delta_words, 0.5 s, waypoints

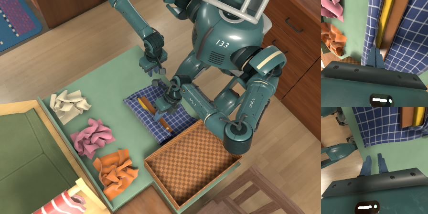R 16 1155 699, 0 100 0, -80 0 -60, 19. L 36 1167 490, -39 87 -29, 69 49 53, 1. Base. Camera 1212, 4 91 42, 100 -4 0

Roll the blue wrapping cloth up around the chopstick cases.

L right 6 up 15 away 4 tipnear 2 tipleft 2 close 1
